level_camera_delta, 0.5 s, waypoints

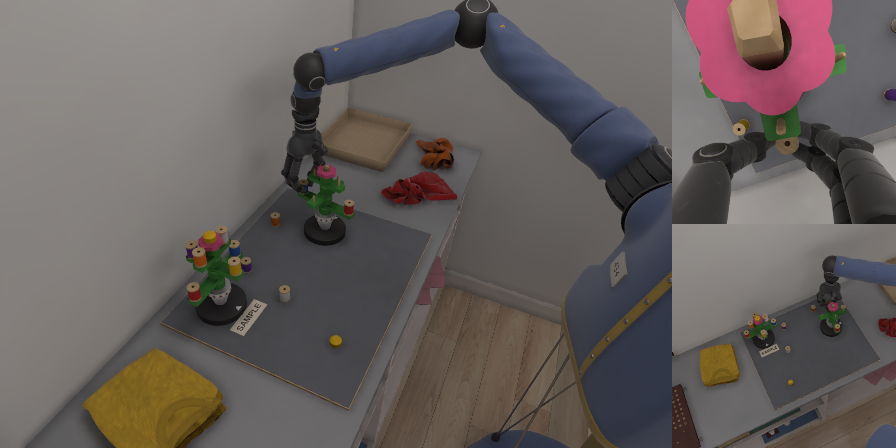R -59 831 1161, -1 100 -3, -75 -3 -67, 17, tips 0 -20 176, 15 20 178, -15 19 178. Base. Camera 987, 3 65 76, 100 -4 0

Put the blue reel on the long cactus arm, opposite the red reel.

R500500501500500500504t500497500i500503500m500503500 B500500500
